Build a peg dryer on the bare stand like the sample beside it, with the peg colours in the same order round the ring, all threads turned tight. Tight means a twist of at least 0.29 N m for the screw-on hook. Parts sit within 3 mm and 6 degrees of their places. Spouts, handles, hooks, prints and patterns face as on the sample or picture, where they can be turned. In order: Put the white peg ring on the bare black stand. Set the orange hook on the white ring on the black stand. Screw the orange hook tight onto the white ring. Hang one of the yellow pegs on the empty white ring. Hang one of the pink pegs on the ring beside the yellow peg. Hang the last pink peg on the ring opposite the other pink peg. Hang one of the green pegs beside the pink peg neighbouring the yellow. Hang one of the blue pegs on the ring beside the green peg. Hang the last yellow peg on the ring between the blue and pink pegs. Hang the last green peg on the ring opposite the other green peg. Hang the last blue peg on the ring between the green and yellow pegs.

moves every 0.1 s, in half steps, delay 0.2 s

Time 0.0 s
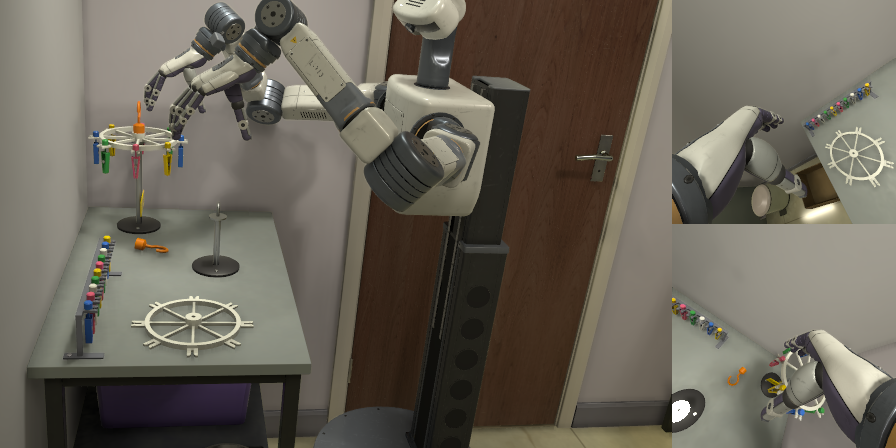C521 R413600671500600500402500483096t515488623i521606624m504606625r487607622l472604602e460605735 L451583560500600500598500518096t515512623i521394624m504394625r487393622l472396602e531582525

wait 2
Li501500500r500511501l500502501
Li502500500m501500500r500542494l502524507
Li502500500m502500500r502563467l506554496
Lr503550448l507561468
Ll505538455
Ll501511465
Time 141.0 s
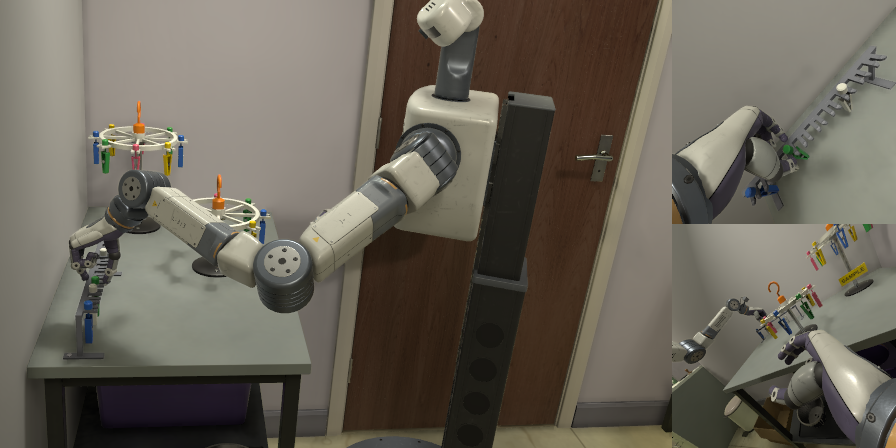C521 R511671671493520402402482503044t515517624i524576625m507576626r490540566l479539560e613645740 L395663574500600499599500487015t515475624i515432625m507456574r490459566l479461559e487628524

Le493444479
Le495442481
Le494446485
Le493448489
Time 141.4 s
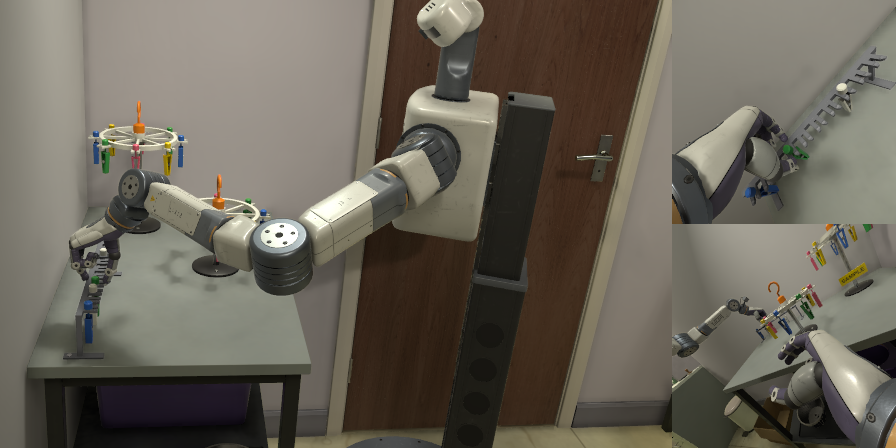C521 R511671671493520402402482503044t515517624i524576625m507576626r490540566l479539560e613645740 L395663574500600500599500487015t515475624i515432625m507456574r490459566l479461559e486617520

Le493452493
Le493450495
Le495452495
L500500498
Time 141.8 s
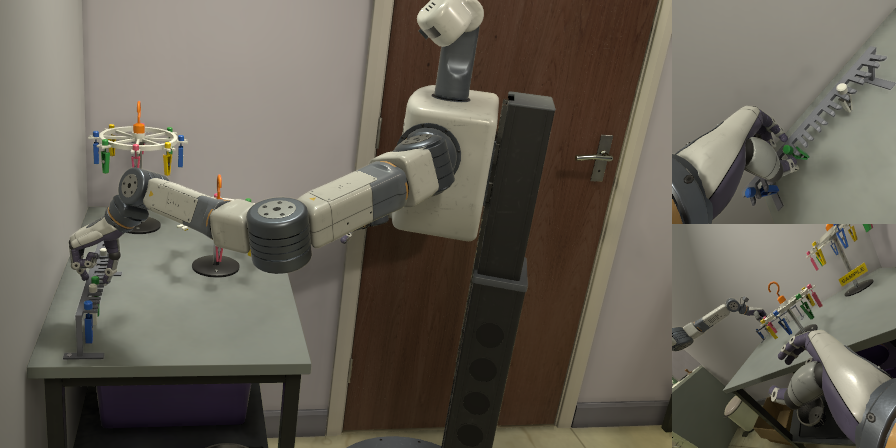C521 R511671671493520402402482503044t515517624i524576625m507576626r490540566l479539560e613645740 L395663574500600500599500487015t515475624i515432625m507456574r490459566l479461559e484607519

hold
hold
L500500500
hold
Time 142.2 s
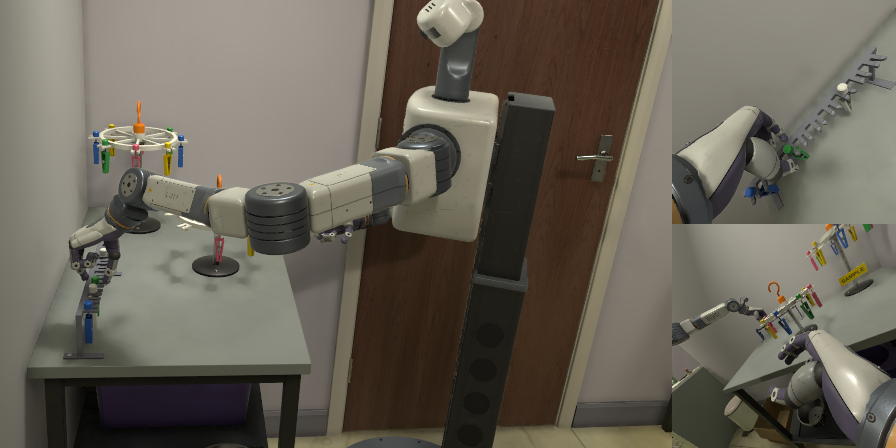C521 R511671671493520402402482503044t515517624i524576625m507576626r490540566l479539560e613645740 L395663574500600500599500487015t515475624i515432625m507456574r490459566l479461559e484604518

Lt500499500i499501500
Lt500496500i500504500
L500498500
Lt500496500i500504500
Lt500497500i500504500
Lt500497500i500504500
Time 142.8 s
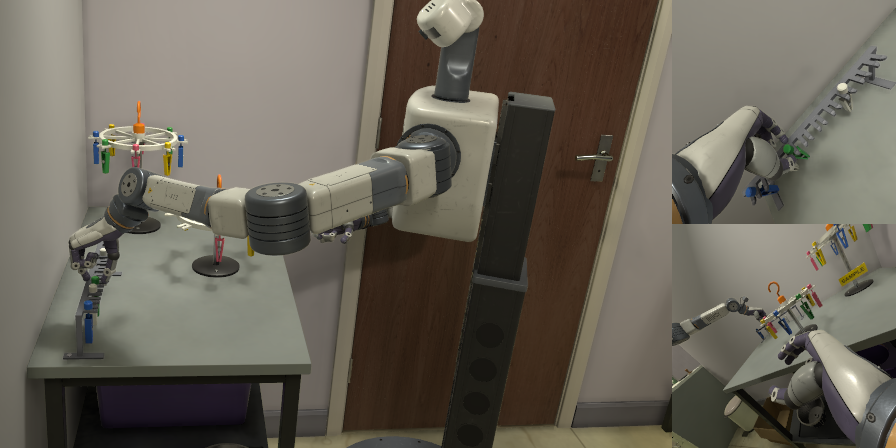C521 R511671671493520402402482503044t515517624i524576625m507576626r490540566l479539560e613645740 L395663574500600500599500487009t515470624i515436625m507456574r490459566l479461559e484604518

Lt500497500i501504500
Lt500497500i501504500
Lt500497500i501504500
Lt500499499i500502499
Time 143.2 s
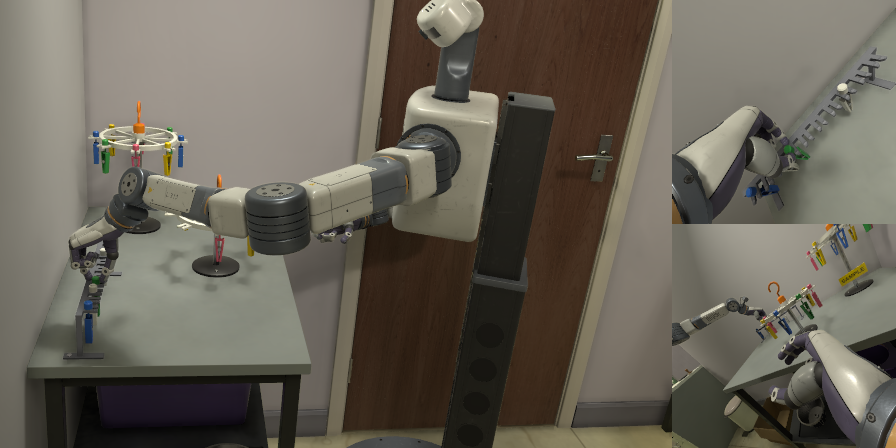C521 R511671671493520402402482503044t515517624i524576625m507576626r490540566l479539560e613645740 L395663574500600500599500487004t515468624i516440626m507456574r490459566l479461559e484604518

Lt500495498i500505498m500500498r500500498l500500498
Lm500500497r500500497
Lt501494499i501505499m500500497l500500497
L502496500m500500497r500500497
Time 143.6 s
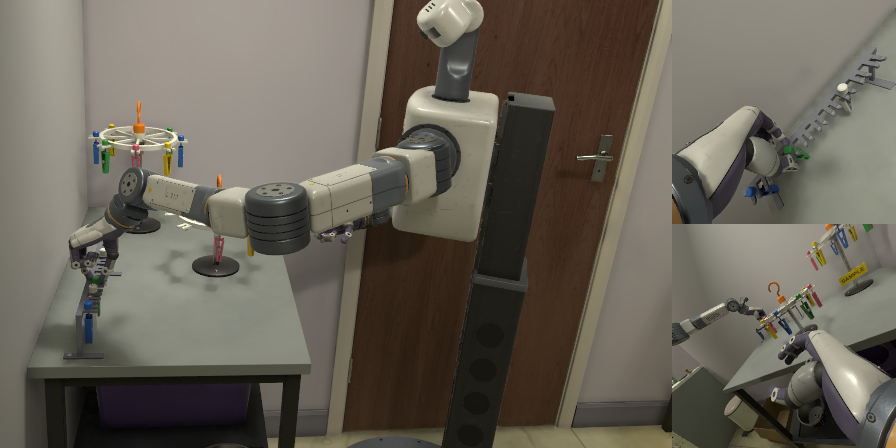C521 R511671671493520402402482503044t515517624i524576625m507576626r490540566l479539560e613645740 L395663574500600500599500487004t515467624i516441625m507456572r490459564l479461558e484604518

L504492501m500500497r500500497l501499498
L514490502m500500497l501499498
L525494506t500495499m500500497r499499498l500499498
L539496511500496500500
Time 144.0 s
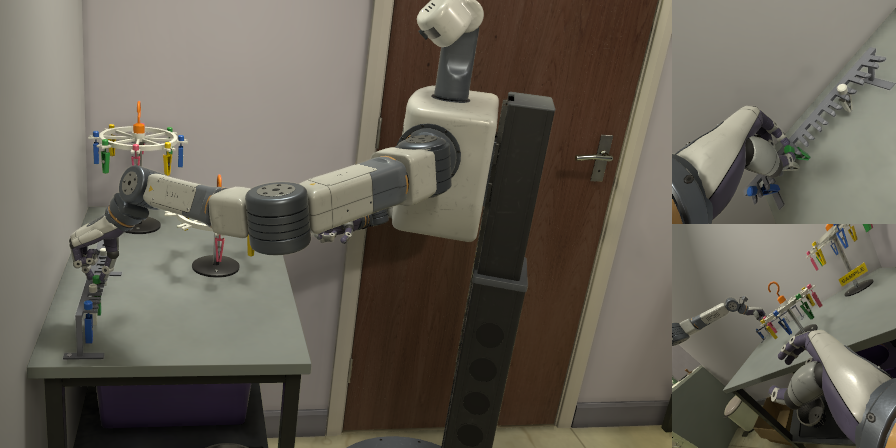C521 R511671671493520402402482503044t515517624i524576625m507576626r490540566l479539560e613645740 L396662574500600500599500487003t515467624i516441625m507456568r490459561l479460555e484603518

L550494521500492500500
L555488538500482500500
L556482558500470500500e486496514
L552478578500462500500e464496537
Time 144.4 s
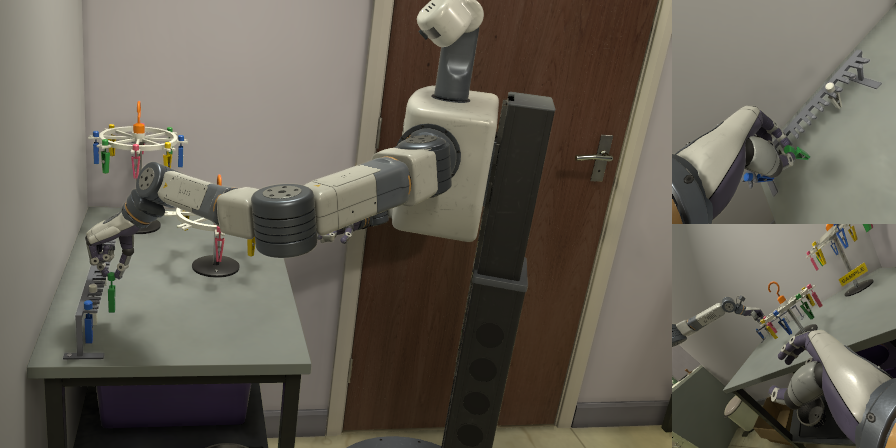C521 R511671671493520402402482503044t515517624i524576625m507576626r490540566l479539560e613645740 L407660579500600500600500495003t515467624i516441625m507456566r490459559l478459554e487603515

L546474591500458500500e450496556
L540474601500458500500
L538472606500458500500
L534474606500458500500
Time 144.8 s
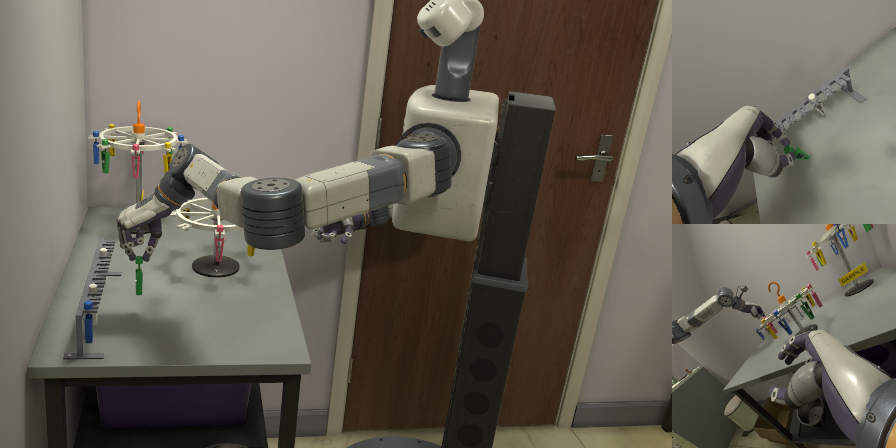C521 R511671671493520402402482503044t515517624i524576625m507576626r490540566l479539560e612645739 L414656594499600500598501519003t515467624i516441625m507456566r490459559l478459554e478603524

L532476601498456498500
L530482591498458498500e451502608
L527486583500460500500e459496605
L523490564500468500500e473492581
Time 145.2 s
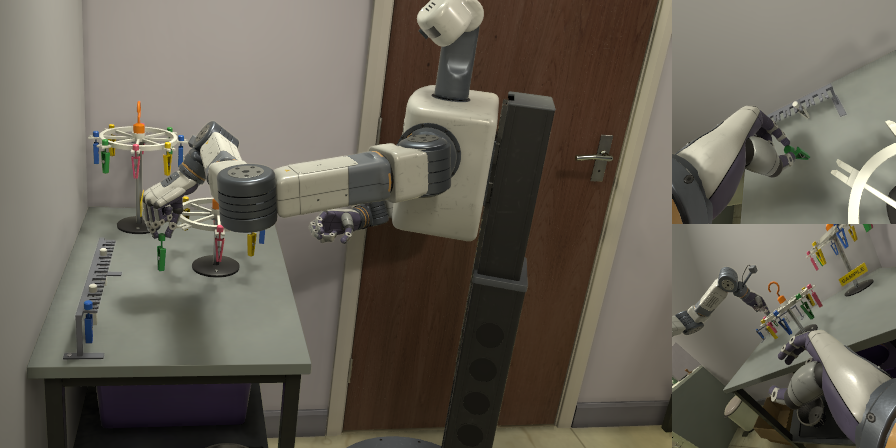C521 R511671671493520402402482503044t515517624i524576625m507576626r490540566l479539560e612645740 L421651613500600500589500546003t515467624i516441625m507456566r490459559l478459554e467604545

L518492547500476500500e481484564
L509494525500486498500e489478539
L505500511t502495498r500499499
L500502502500498500500
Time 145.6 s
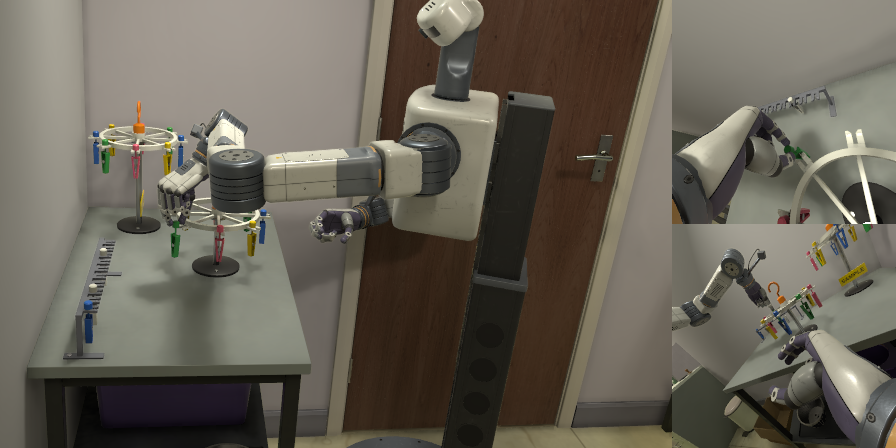C521 R511671671493520402402482503044t515517624i524576625m507576626r490540566l479539560e613645739 L424650623500600500579500561003t515467624i516441625m507456566r490459559l478459554e463601558

L500500500
hold
L502500502
L505500509498498500500e496492514
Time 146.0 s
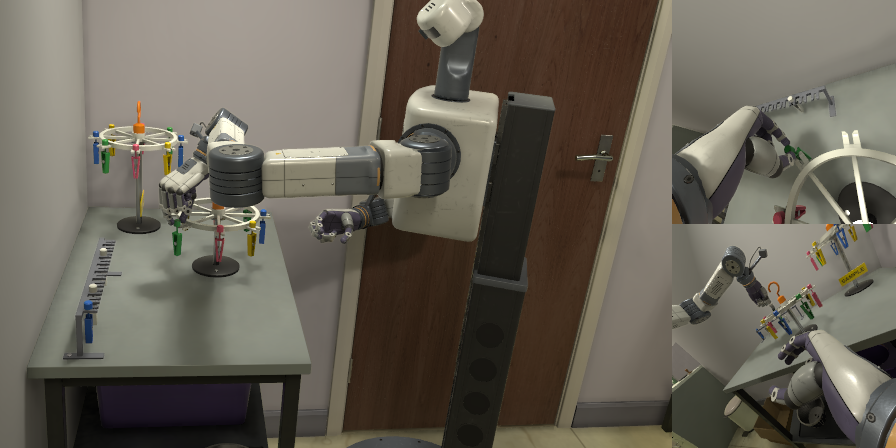C521 R511671671493520402402482503044t515517624i524576625m507576626r490540566l479539560e613645740 L424650624500600500579501561003t516467624i516441625m507456566r490458559l478459554e463601558

L510498518498496502500e495486522
L513498522498496502500e494484525
L513496522e495480523
Re500500498 L514504518e498486518
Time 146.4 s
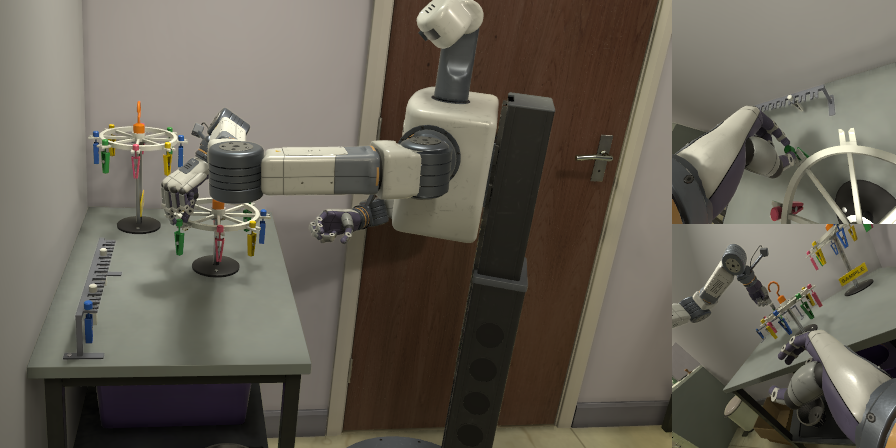C521 R511671671493520402402482503044t515517624i524576625m507576626r490540566l479539560e613645740 L426649627499600499578502563003t516467624i516441625m507456566r490458559l478459554e462599561

L510502514e498490514
L507500509t499495499e499494506
Le500498502
hold
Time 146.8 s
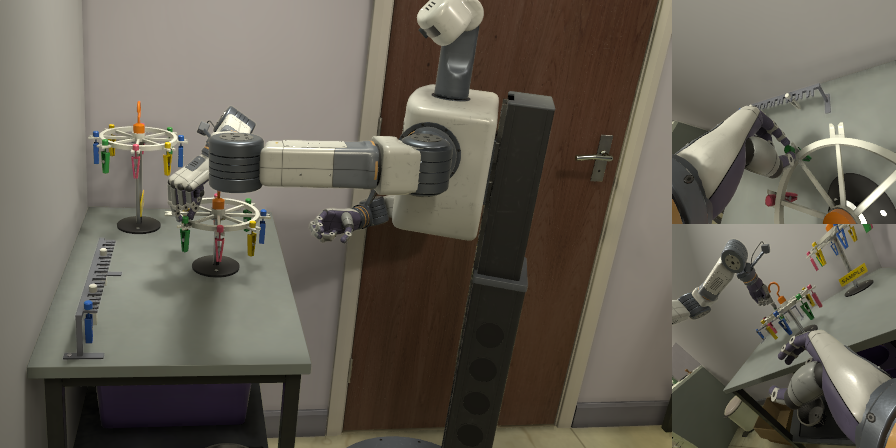C521 R511671671493520402402482503044t515517624i524576625m507576626r490540566l479539560e613644739 L428650629499600498577502563003t516467624i516441625m507456566r490458559l478459554e461596564

hold
Lt501496499
Lt500498499i500502499
Lt500501500i500499500
